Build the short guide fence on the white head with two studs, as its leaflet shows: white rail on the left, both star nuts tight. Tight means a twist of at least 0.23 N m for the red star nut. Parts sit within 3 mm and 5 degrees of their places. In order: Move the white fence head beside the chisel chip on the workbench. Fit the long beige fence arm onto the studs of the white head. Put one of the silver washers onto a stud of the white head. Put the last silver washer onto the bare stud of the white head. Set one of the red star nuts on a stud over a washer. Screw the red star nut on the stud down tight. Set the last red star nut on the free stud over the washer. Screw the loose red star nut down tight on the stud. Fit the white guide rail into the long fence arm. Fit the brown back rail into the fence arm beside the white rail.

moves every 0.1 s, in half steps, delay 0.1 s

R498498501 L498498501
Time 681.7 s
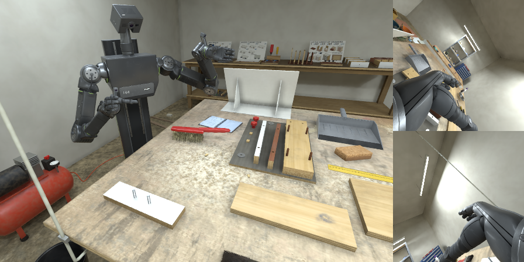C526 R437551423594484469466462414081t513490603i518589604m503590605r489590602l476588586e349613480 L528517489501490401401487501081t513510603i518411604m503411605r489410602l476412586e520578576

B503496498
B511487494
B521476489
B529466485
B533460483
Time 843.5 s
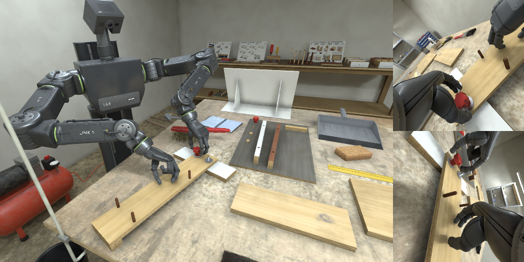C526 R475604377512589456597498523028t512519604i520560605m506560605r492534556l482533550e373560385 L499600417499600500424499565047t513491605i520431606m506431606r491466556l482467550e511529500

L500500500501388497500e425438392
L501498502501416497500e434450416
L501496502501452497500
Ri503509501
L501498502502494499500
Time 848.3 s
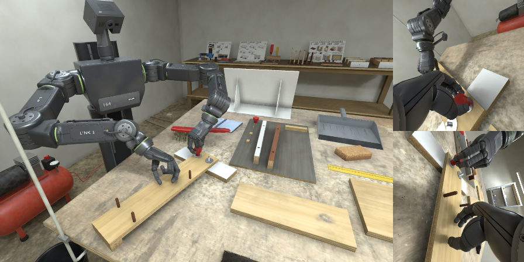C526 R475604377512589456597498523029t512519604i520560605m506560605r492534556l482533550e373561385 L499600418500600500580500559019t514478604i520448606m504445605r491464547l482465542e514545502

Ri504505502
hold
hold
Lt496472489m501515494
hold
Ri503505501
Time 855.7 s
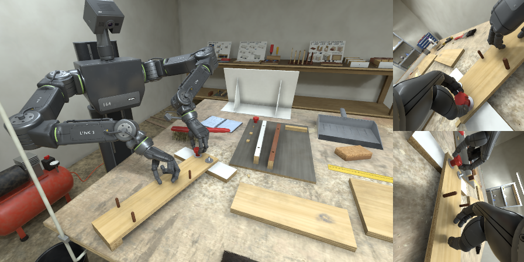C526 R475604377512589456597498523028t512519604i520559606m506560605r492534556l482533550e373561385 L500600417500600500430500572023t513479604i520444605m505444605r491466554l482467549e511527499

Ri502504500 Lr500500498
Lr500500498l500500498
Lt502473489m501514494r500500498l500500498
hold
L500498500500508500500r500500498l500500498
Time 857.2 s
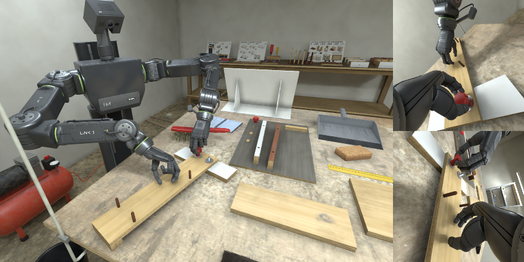C526 R475604377512589456597498523028t512519604i520560605m506560605r492534556l482533550e373561385 L500600418501600501542499591021t514478604i522446605m506444605r492464547l482465543e515536509

L499498498499566503500
L497498499498564501500
L497498499500558500500
L497498499500540500500
hold
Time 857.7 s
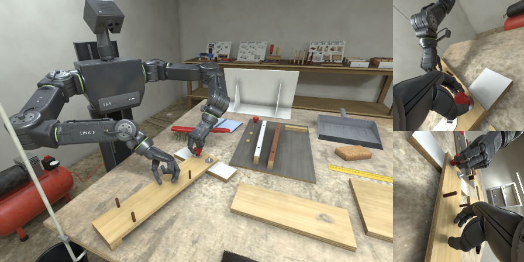C526 R475604377512589456597498523028t512519604i520559605m506560605r492534556l482533550e373561385 L500600418500600500578500563020t514478604i522446605m506444605r492464547l482465543e514544504

hold
hold
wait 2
Lt499473489
hold
hold
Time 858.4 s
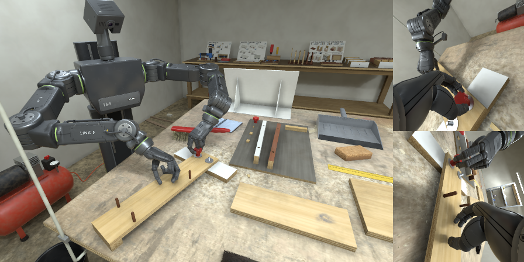C526 R475604377512589456597498523028t512519604i520559605m506560605r492534556l482533550e373561385 L500600418500600500581500558020t514478604i522446605m506444605r492464547l482465543e514545502

L499498498500518500500
L499498498500538500500
L497498499500550500500
L497498499500554500500e481502447
L497498499500556500500e478490442
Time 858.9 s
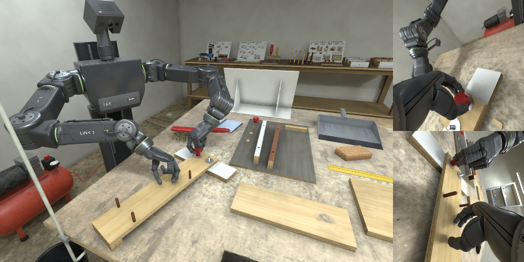C526 R475604377512589456597498523028t512519604i520560605m506560605r492534556l482533550e373561385 L500600418500600500591500541020t513478604i522446605m506444605r492464547l482465543e512546498

L497498499500554500500e476476443
L497498499500538500500
hold
hold
hold
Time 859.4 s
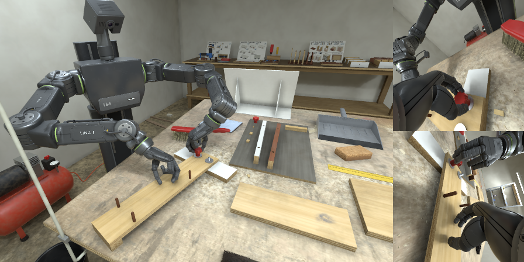C526 R475604377512589456597498523028t512519604i520559605m506560605r492534556l482533550e373561385 L500600418500600499599500514020t513478604i521446605m506444605r492464547l482465543e509544489

hold
hold
Ri503504501
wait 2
Lt499486496i498506498m499507497
Lt500499500i500501500m500501500
Lt500501500i500499500m500499500
Lt500501500i500499500m501498500
Lt499501500i500498500m500498500
Lt499502500i500497500m500497500
Lt499507500i500491500m500492500r500500501l500500501
Lt499508500i499491500r500502505l500502505
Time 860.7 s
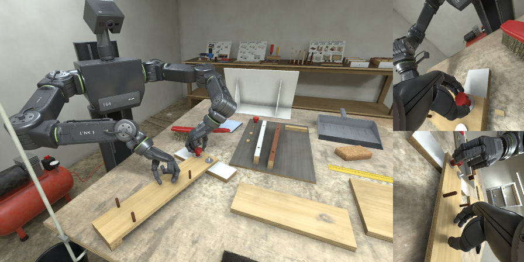C526 R475604377512589456597498523028t512519604i520560605m506560605r492534556l482533550e373561385 L499600418500600499599500513028t514482604i522442605m506441605r492464547l482465543e508543489

Lt499505500r500501504l500501503
Li499498500m499498500
Lr500500502l500500501
Li499500500
hold
Lt500499500r500500502l501500501
Lr500501503l501501503
Lr500500502l501501502
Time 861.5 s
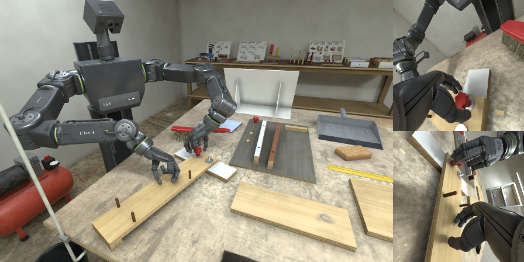C526 R475604377512589456597498523028t512519604i520560605m506560605r492534556l482533550e373561385 L499600418500600500599500513042t513488604i520434605m505434605r492466553l482467548e508543489

Lr500500501
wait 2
L500500500
Re505504502 L502500499502494499500e498492496
L502500499502460499500e512484525
L500498500502420499500
L498500501500392500500
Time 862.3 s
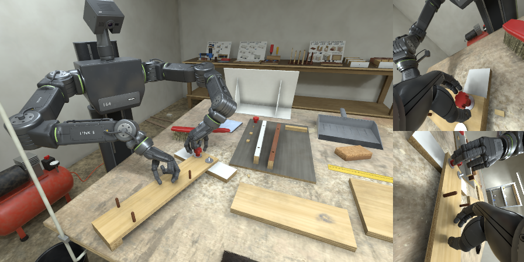C526 R475604377512589456597498523028t512519604i520560605m506560605r492534556l482533550e373561385 L500600417501600500598499520042t513488605i520434605m505434605r492466555l482468550e509542490

L498498501498380501500e527458587
L498498501498376501500
L497498499496378502500e500414545
L496498500496394502500
L495496498496414502500
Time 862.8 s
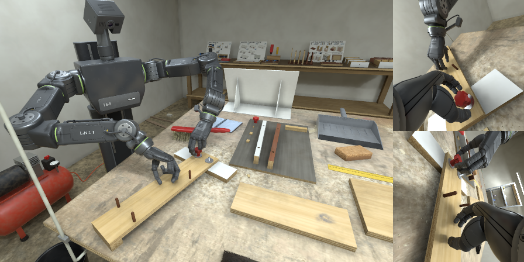C526 R475604377512589456597498523028t512519604i520560605m506560605r492534556l482533550e373561385 L500600418502600502557497582042t513488605i520434605m505434605r492466555l482468550e514532505

L497496499498428501500e451390459
L499498503500434500500e456416461
L499498503500432500500e482468482
L498500501500426500500e511522504
L501498497497420499500e525556510
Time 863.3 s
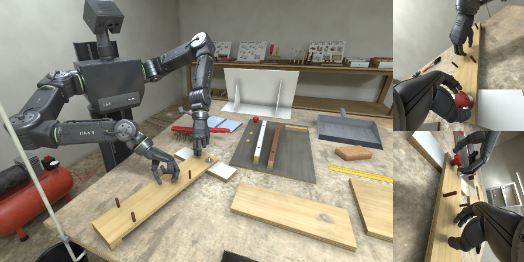C526 R475604377512589456597498523029t512519604i520560605m506560605r492534556l482533550e373561385 L500600418500600502495498600042t513488605i520434605m505434605r492466555l482468550e507513501

L503498496496406497500e527578500
L504496498496398497500e514568480
L502496499496420497500
hold
hold
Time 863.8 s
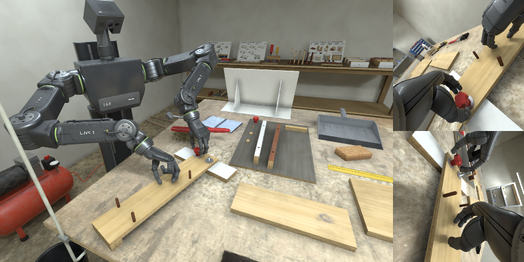C526 R475604377512589456597498523028t512519604i520560605m506560605r492534556l482533550e373561385 L500600417500600500435499576042t513488605i520434605m505434605r492466555l482468550e511525500

Ri502503501
L500500500
hold
Lt500495500i500505500m500505500
hold
Lt500495500i500505500m500505500
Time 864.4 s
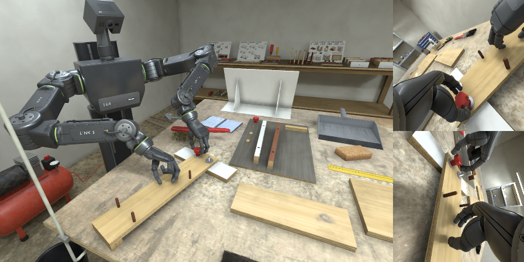C526 R475604377512589456597498523028t512519604i520560605m506560605r492534556l482533550e373561385 L500600417500600500430500572037t513486605i520436605m505436605r492466555l482468550e510525499

Lt500496500i500504500m500505500
Lt500496500i500504500m500505500
Lt500496500i500504500m500505500
Lt500495500i500504500m500505500
Lt500501500i500505500m501500500
Lt501489497i499504499m500505498r500500499l500499500
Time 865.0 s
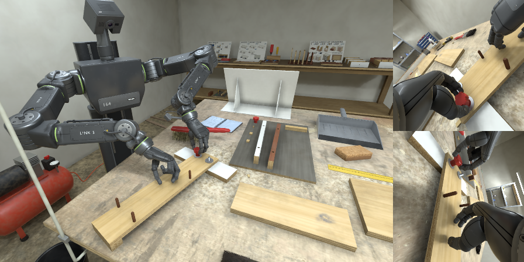C526 R475604377512589456597498523028t512519604i520560605m506560605r492534556l482533550e373561385 L500600417500600500430500572025t513481605i520443606m505443606r492466555l482468550e510525499

Lt502478493i499509497m499510496r500500497l500499498
Lt503469488i498513495m499514494
Lt503471489l500500498
Lt503471489i498514496m500515494r500500498l500500498
Lr500500498
Lm499514494r500500498l501499498
hold
Lr500500498l500500498
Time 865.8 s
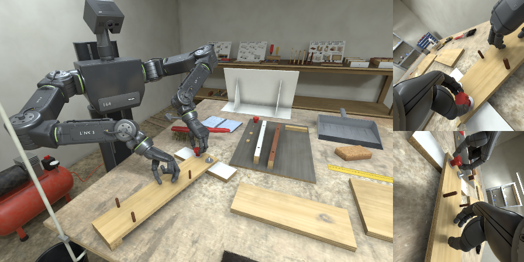C526 R475604377512589456597498523028t512519604i520560605m506560605r492534556l482533550e373561385 L500600417500600500430500572022t513479604i520444605m505444605r492466551l483466545e510525499

hold
L500500500500504500500
L500500500500530500500r499499498l500499499
L500500500500560500500
L500500500500580500500
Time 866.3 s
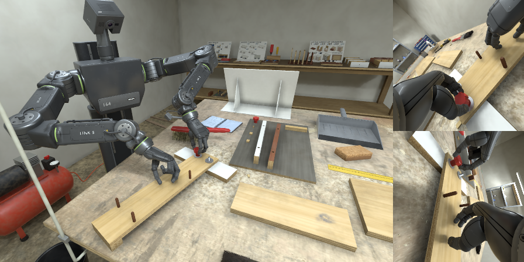C526 R475604377512589456597498523028t512519604i520560605m506560605r492534556l482533550e373561385 L500600417500600500437500578022t514479604i520444605m504445605r492466548l482466544e511526500

L501500502501590502500e516516546
L499500503501592502500t498472488r500499499
L498500501498592501500
L499498498496584502500
L499498498496574502500t495474489i498514495r500499500
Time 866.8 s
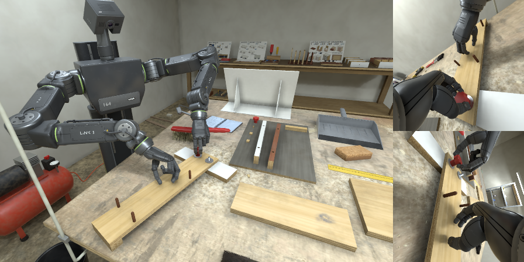C526 R475604377512589456597498523028t512519604i520559605m506560605r492534556l482533550e373561385 L500600418500600502498498600019t518476604i520445605m503445605r491465547l482465543e513528508

L499498498498566501500
L499498498498564501500t492474489
L499498498498564501500
L498498501498562501500
Ri503503501 L498498501498544501500t490474489
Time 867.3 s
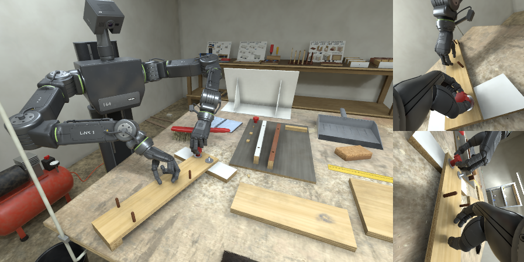C526 R475604377512589456597498523028t512519604i520560605m506560605r492534556l482533550e373561385 L500600418500600501544499590018t520476604i519445605m503446605r491464547l482465543e515536509

Lt488474489
hold
Lt487474489
hold
L499498498t485474488m502513494
hold
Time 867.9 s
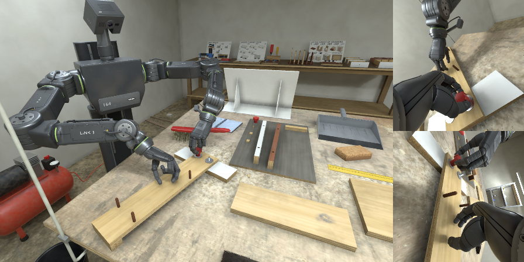C526 R475604377512589456597498523028t512519604i520559606m506560605r492534556l482533550e373561385 L500600418500600500556500583018t520476604i519445605m503446605r491464547l482465543e515540508

Ri503504500
hold
Li499512496m500513495
hold
hold
Ri503503501 L499498498500518500500
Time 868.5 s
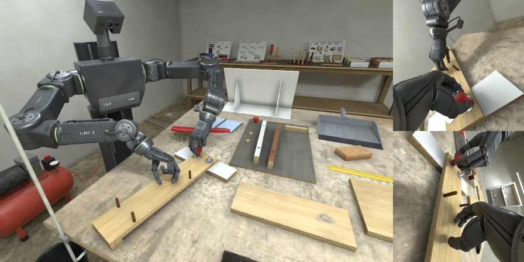C526 R475604377512589456597498523029t512519604i520560605m506560605r492534556l482533550e373561385 L500600418500600500556500583018t519476604i520446605m504446605r491464547l482465543e515540508

L499498498500532500500
L499498498500542500500m501513493e493512472
Ri502503502 L499498498500544500500
L499498498500546500500
L499498498501544502500
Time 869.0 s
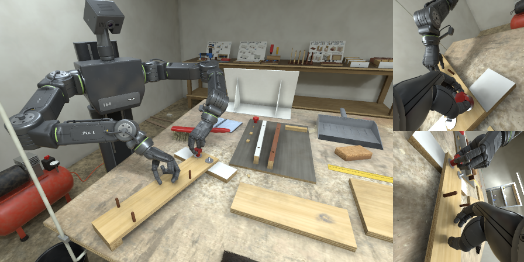C526 R475604377512589456597498523028t512519604i520560605m506560605r492534556l482533550e373561385 L500600418500600500573500568018t519476604i520446605m504446605r491464547l482465543e514542504

Ri503503501 L499498498501532502500
hold
L497498499500510500500
hold
hold
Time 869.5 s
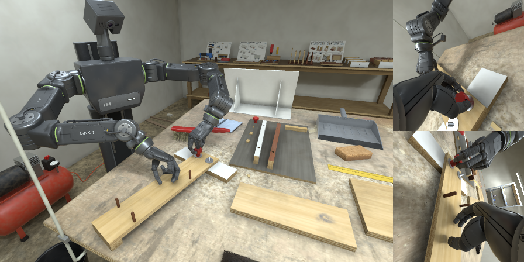C526 R475604377512589456597498523028t512519604i520559606m506560605r492534556l482533550e373561385 L500600418500600500583500556018t520476604i520446605m504446605r491464547l482465543e513544500

Ri503504500
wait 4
Lt495487496i500506498m501507497
Lt501500500i500501500m500501500
Lt499501500i500499500m500499500
Lt498501500i499498500m500498500
Lt497501500i500498500m500497500
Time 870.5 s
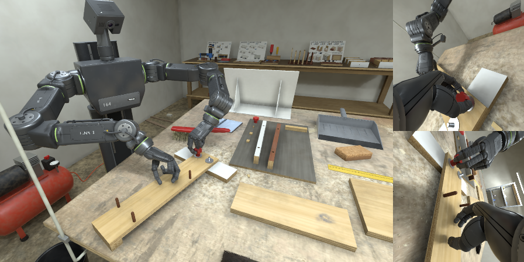C526 R475604377512589456597498523028t512519604i520560605m506560605r492534556l482533550e373561385 L500600417500600500584500554020t523478604i520445605m504445605r491464547l482465543e513544500

Lt498502500i500497500m500497500
Lt494509500i500492500m500491500r500500501l500500501
Ri502502501 Lt491512500i500491500m501491500r500502505l500502504
Lt491510500r500501504
Lt496503500l500501502
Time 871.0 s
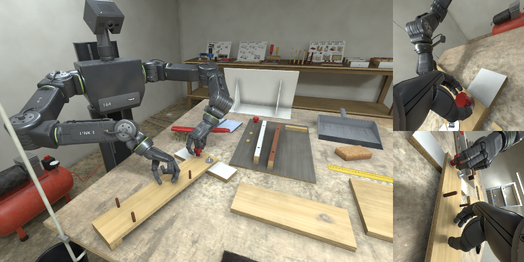C526 R475604377512589456597498523028t512519604i520560605m506560605r492534556l482533550e373561385 L500600417500600500584500554040t515488604i520435605m504435605r492465550l482467546e513544500

Lm501499500r500501503l500500501
Lt500498500l501500501
Lr500501503
Ll500500501
Ll500500501
Ll500500501
Ll500500501
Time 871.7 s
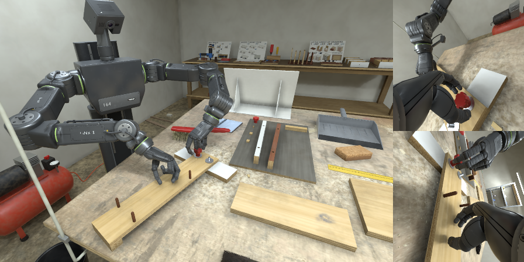C526 R475604377512589456597498523028t512519604i520560605m506560605r492534556l482533550e373561385 L500600418500600500584500554042t513488604i520434605m505433605r492467555l482467549e513544500

Ri503503502 Ll500500501
L500494500
L500468500
L501436502502498499500
L510412511502490499500e503452521
Ri503504500 L521408525500482500500
Ri503505500 L535434541500472500500
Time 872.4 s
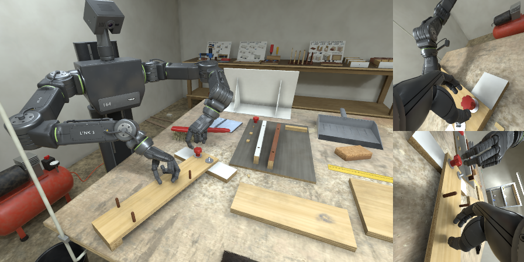C526 R475604377512589456597498523028t512519604i520559606m506560605r492534556l482533550e373561385 L500591418500600501583500555042t513488604i520434605m505433605r492467555l482467550e513540501

Ri503504500 L547466555500462500500
L555488562500456500500
L557496566500454500500
L557500566500454500500
Ri502503501 L557500566500454500500e500494582
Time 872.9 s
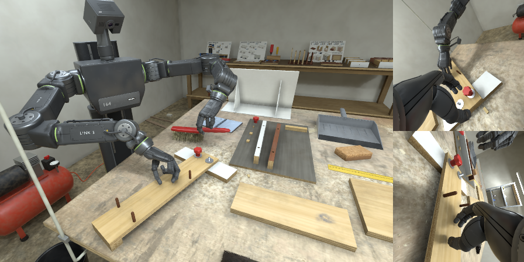C526 R475604377512589456597498523028t512519604i520560605m506560605r492534556l482533550e373561385 L510583429500600500565500576042t513488604i520434605m505433605r492467555l482467550e516535518

L556500564500454500500
L556500564500454500500
L556500564502454499500
L557498566502454499500
L557500566502454499500
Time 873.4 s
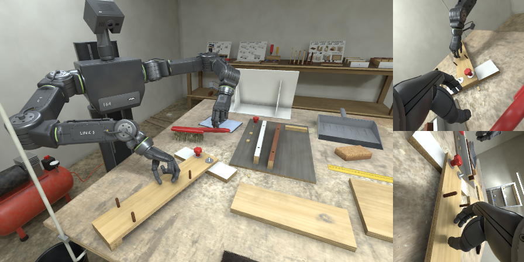C526 R475604377512589456597498523028t512519604i520559605m506560605r492534556l482533550e373561385 L523583443500600500536500593042t513488604i520434605m505433605r492467555l482467550e516535536

L556498564500454500500
L556500564500454500500
L556500564500454500500
L556500564500454500500
Ri503504500 L556498564502454499500
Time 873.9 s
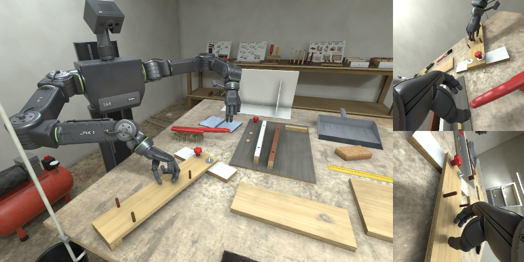C526 R475604377512589456597498523028t512519604i520559605m506560605r492534556l482533550e373561385 L535583457500600500502500600042t513488604i520434605m505433605r492467555l482467550e512538550

L556498564502454499500
L556498564502454499500
L556498564499454498500
L557500566499454498500
Ri503503502 L557500566502454499500
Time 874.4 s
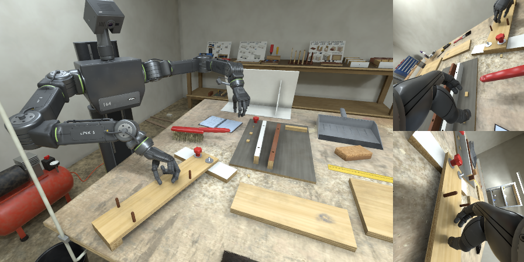C526 R475604377512589456597498523028t512519604i520560605m506560605r492534556l482533550e373561385 L548583471500600500468500595042t513488604i520434605m505433605r492467555l482467550e508541560

L557500566502454499500
L556498564502454499500
L556498564501454497500
L556498564501454497500
L556500564500454500500
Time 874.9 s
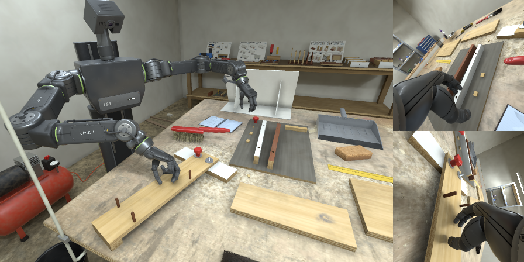C526 R475604377512589456597498523028t512519604i520559606m506560605r492534556l482533550e373561385 L560583485500600500438500578042t513488604i520434605m505433605r492467555l482467550e505543565

Ri503504501 L556500564500454500500
L556498564502454499500
L556498564501454497500
L552502561501456497500
L541516547501466497500
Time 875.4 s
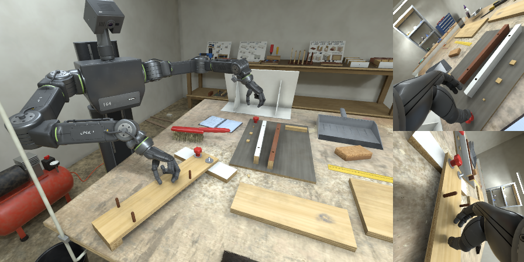C526 R475604377512589456597498523028t512519604i520559606m506560605r492534556l482533550e373561385 L573583499500600500415500553042t513488604i520434605m505433605r492467555l482467550e503543568

L526528530502478499500
L512526512502488499500
hold
Ri503505500 L500504500
L497500499500500500500
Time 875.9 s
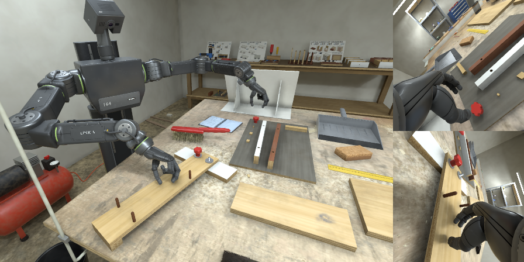C526 R475604377512589456597498523028t512519604i520559606m506560605r492534556l482533550e373561385 L579587505501600501407500538042t513488604i520434605m505433605r492467555l482467550e503544567

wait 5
Ri503504502
hold
hold
Ri503504501 L497498499
hold
hold
L498528505
L500560509498500501500
